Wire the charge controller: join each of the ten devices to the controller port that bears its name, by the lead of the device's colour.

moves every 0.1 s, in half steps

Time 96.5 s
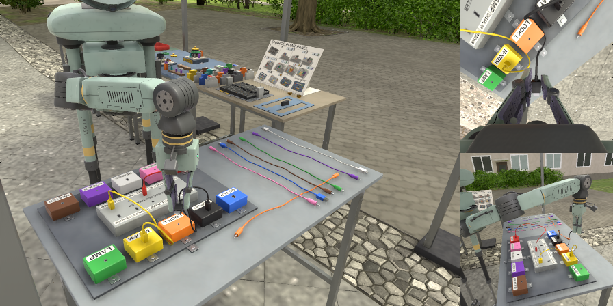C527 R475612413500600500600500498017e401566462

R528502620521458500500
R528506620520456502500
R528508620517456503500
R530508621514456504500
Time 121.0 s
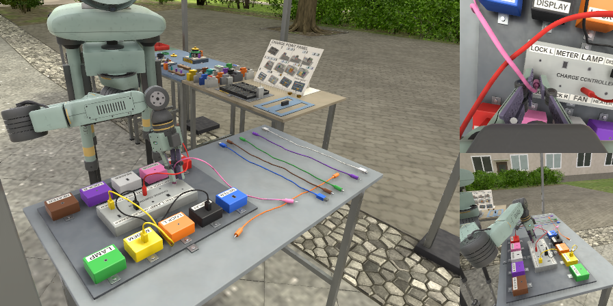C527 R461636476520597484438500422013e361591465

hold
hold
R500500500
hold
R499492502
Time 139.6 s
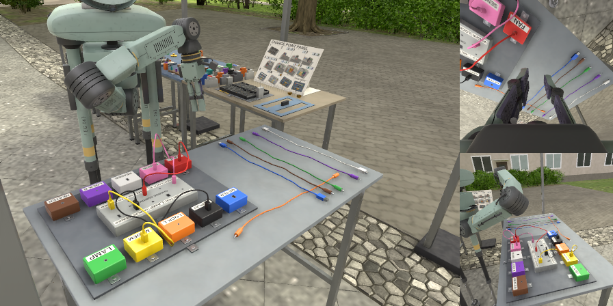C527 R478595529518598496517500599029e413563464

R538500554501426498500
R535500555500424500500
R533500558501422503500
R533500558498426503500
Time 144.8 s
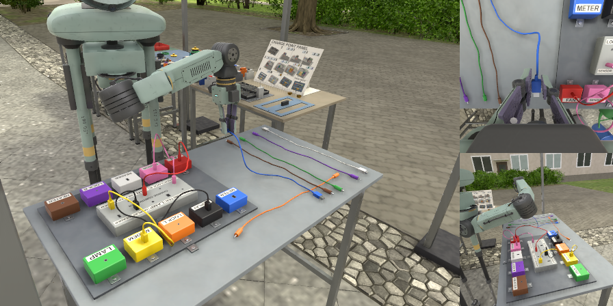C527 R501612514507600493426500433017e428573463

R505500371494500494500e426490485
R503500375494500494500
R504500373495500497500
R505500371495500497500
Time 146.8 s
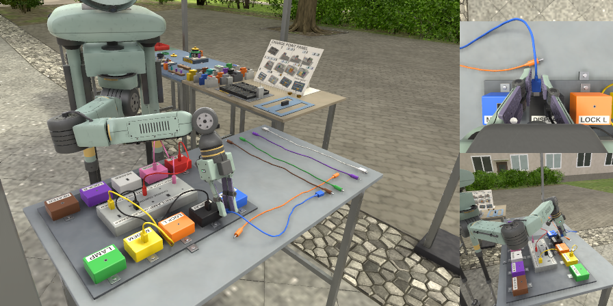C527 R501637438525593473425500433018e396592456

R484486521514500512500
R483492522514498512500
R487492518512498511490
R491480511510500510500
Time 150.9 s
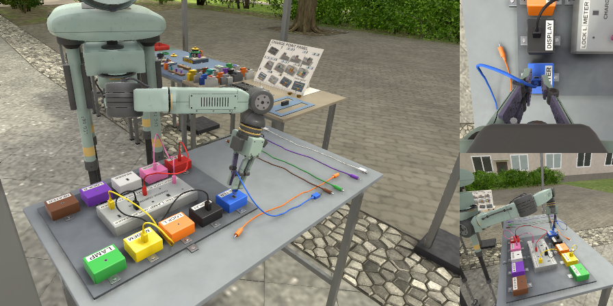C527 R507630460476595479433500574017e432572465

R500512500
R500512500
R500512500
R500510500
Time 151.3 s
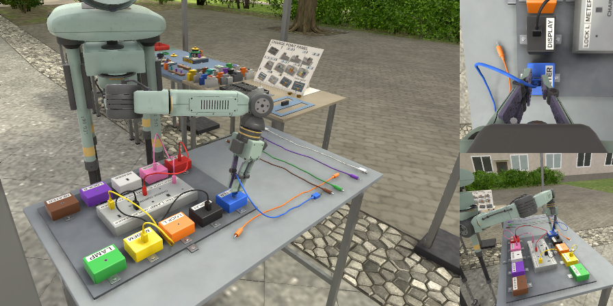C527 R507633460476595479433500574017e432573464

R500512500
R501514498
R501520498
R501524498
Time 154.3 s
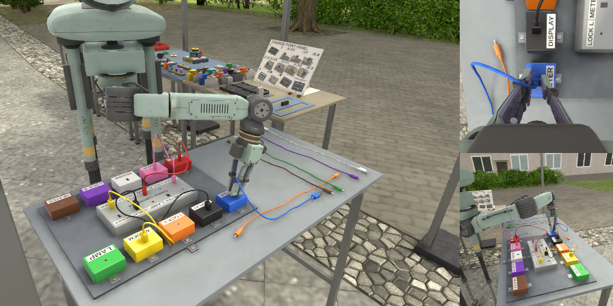C527 R507636460476595479433500574018e431574464

hold
hold
R500496500
R505482503
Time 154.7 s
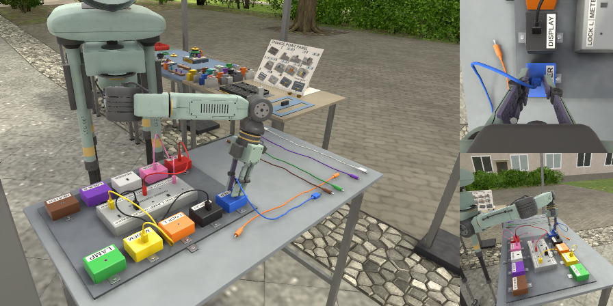C527 R507635460476595479433500574027e431574464

R509464508
R518444517502500497500
R527432525506500494500
R535430532508500491500
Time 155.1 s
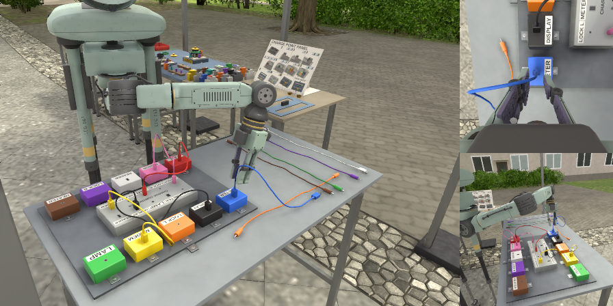C527 R511624463479596481433500574027e434570466

R538434534512500486500
R531430527523500476500
R521430516527500469500
R506446506523500472500
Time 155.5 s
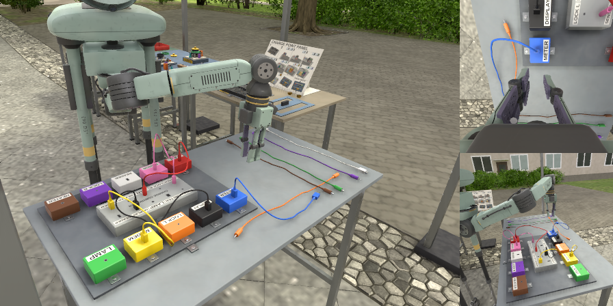C527 R517609469495600495433500574027e432567467

R500464500518500480500
hold
R500496500504500498500
hold
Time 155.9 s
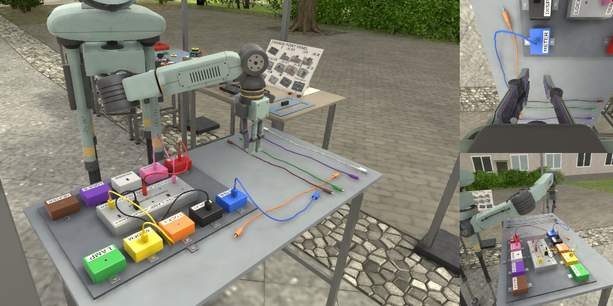C527 R517604469503600503433500574027e428568465

hold
hold
B500501500
B498506500
B494515500
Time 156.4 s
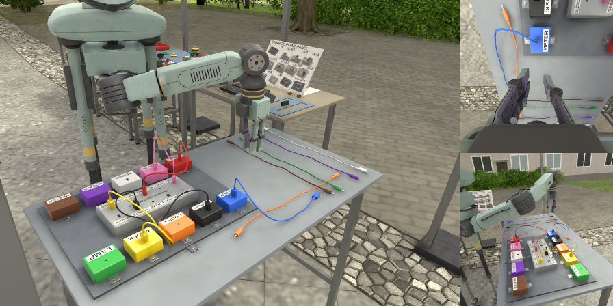C527 R518604470504600504433500574027e429568466

B491524500
B488530500
B487533501
B487534501
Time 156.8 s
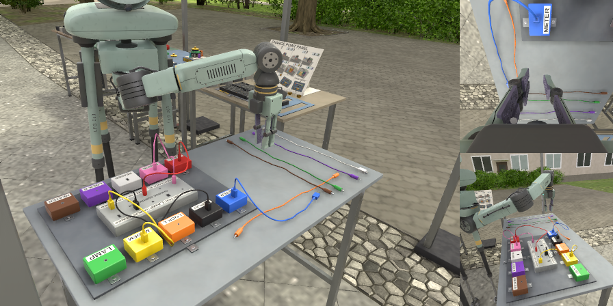C527 R529604480504600503433500574027e439568475

B489531500
B492524500
B495515500
B498505500
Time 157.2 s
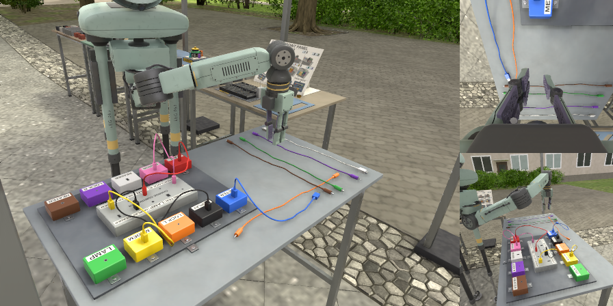C527 R537604487503600503433500574027e447568482

hold
hold
hold
hold
hold
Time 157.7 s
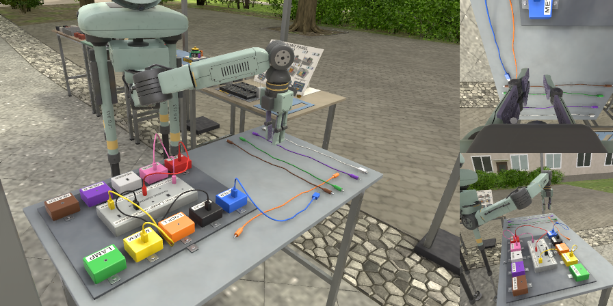C527 R536604487503600503433500574027e447568482

R500498500501500498503
R503486499505500496500
R512476495508500491500
R547482483509502489500
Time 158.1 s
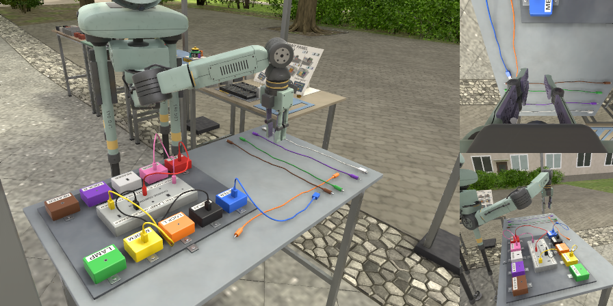C527 R537601486507600506433500574030e447568482

R583496472510504490500
R608508465510506490500
R613518464506506490500
R607538467501504494500
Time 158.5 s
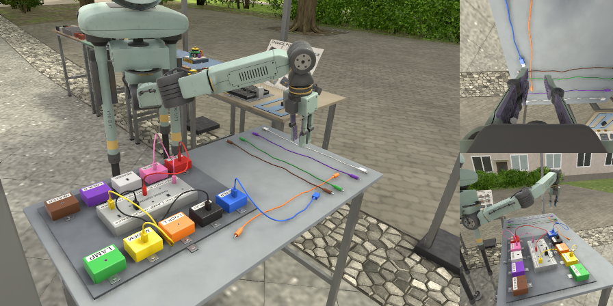C527 R558602479514598514436499577030e465571489

R592564472497504501500
R561592482491502508500
R527610493486502513500
R508612498485500514500
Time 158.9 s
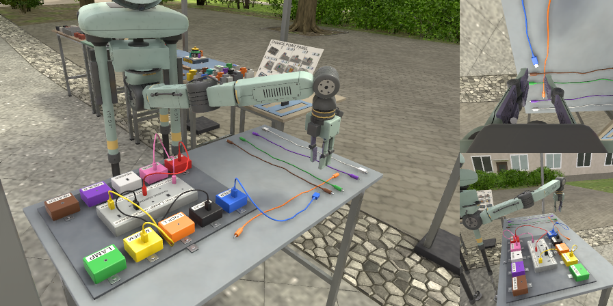C527 R571620476509599509437499578030e482579499

R503606499485500514500
R503578502489500512500
R500544500493500508500
R500520500
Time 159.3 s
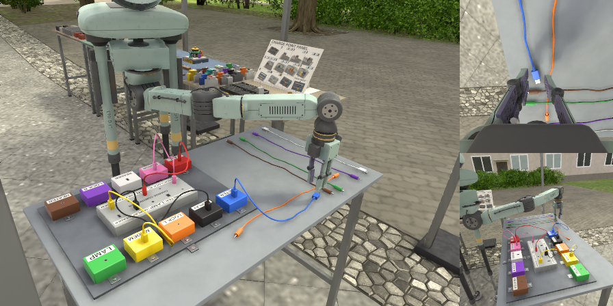C527 R572637476500600501437499578030e485586500

R500510500497500501500
hold
hold
hold
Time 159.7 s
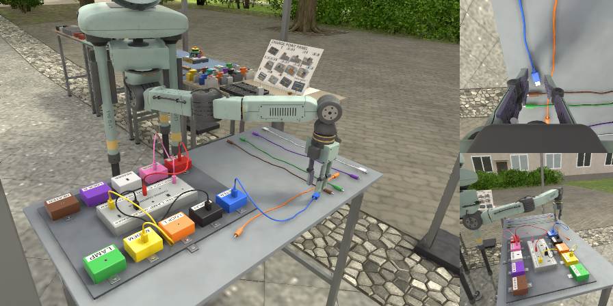C527 R572638476500600500437500578030e485587499

R503510499500488500500
R504520498500476500500
R504534498500466500500
R505542499500460500500
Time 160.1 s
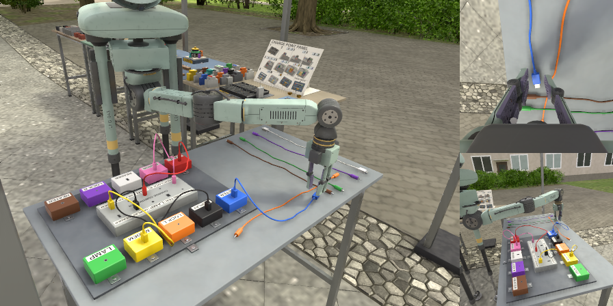C527 R572643475500600500426500567030e485589500

R505540499500474500500
R503532499500490500500
R498518499
R498508499500500500485
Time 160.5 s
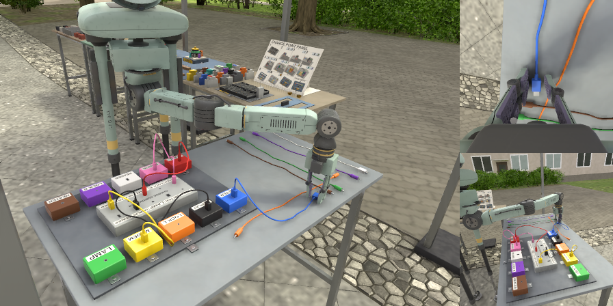C527 R573649475500600500418500557030e486592499

hold
hold
hold
hold
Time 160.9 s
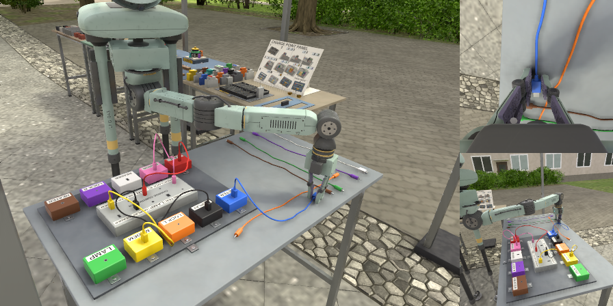C527 R573650475500600500418500557018e486593499

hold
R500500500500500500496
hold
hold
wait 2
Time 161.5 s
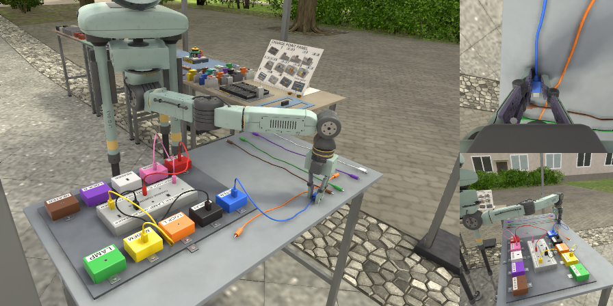C527 R573650475500600500418500557017e486593499

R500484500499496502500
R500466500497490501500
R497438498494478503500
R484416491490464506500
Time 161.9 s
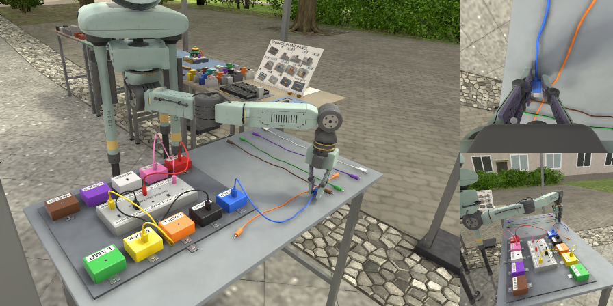C527 R572643475499600498413500550018e486589501

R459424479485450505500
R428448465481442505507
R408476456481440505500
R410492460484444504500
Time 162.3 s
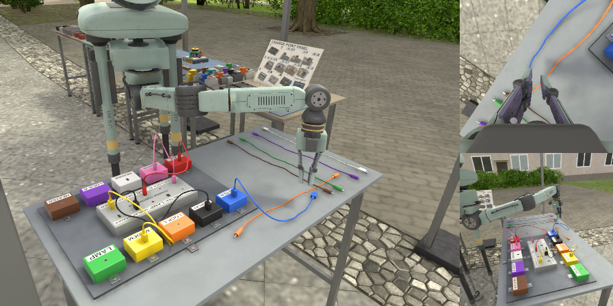C527 R559630468499599483401501511015e470579489

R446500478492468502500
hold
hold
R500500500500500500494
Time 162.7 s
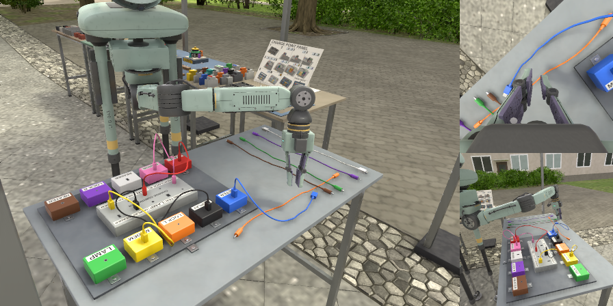C527 R552630465501598479400501497015e462578485

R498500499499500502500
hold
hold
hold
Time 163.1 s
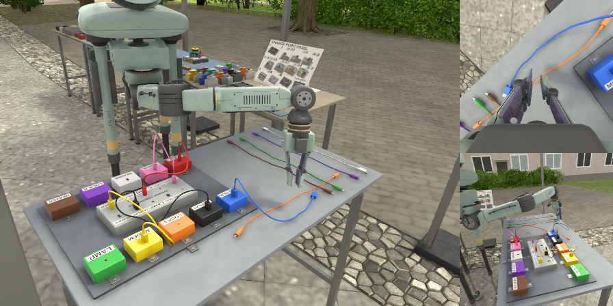C527 R552630465500598479400500497015e462578485

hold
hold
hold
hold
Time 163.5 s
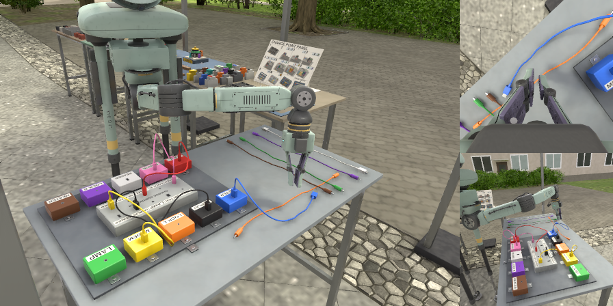C527 R552630465500598479400500497009e462578485

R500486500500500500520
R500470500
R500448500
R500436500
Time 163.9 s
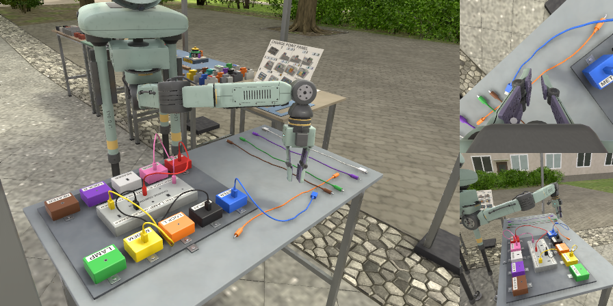C527 R552624465500598479400500497022e462575486

R500442500
R500462500
R500482500
hold
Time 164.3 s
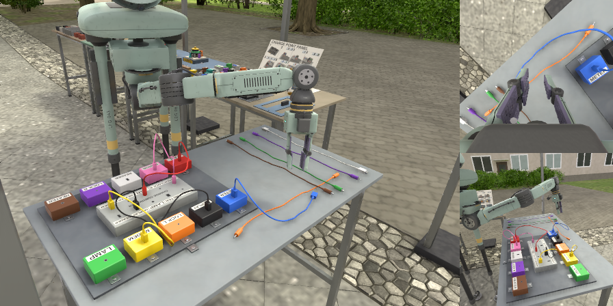C527 R552615465500598479400500497029e463571488

hold
hold
R503486499509500501500
R508478502519506499500
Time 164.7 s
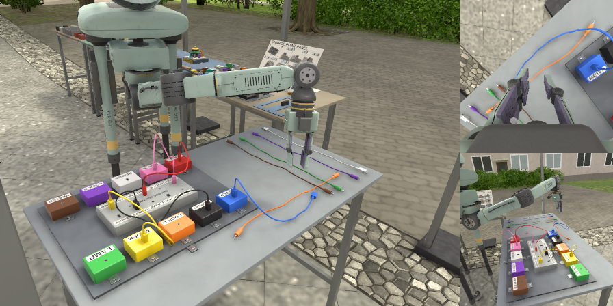C527 R552613465500599483400500497029e464571488

R532496516522524499500
R561526531520542498500
R575552541515552497500
R572570539510552499500
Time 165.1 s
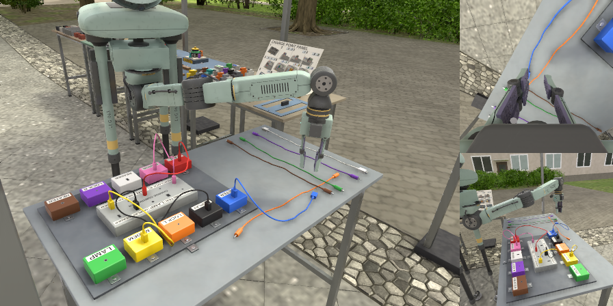C527 R565620472499600498404500529029e478576496

R556586530505542499500
R537592519504528498500
R520574509502516497500
R507544504
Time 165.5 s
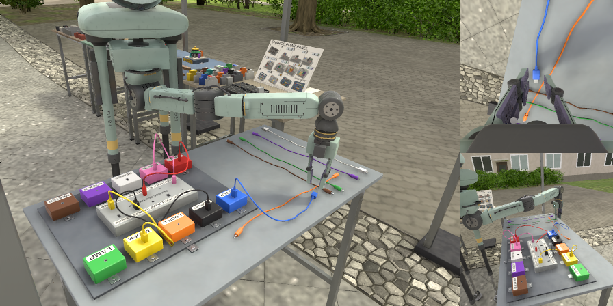C527 R572637476500600500411499546029e486585501

R500520500
R499508497
R500504500
hold
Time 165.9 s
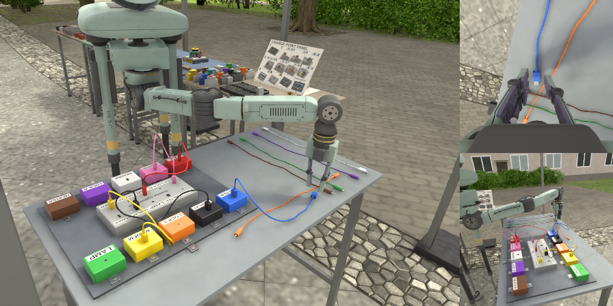C527 R572639476500600500411500545029e485587500

R500500500
hold
R500502500
R500512500
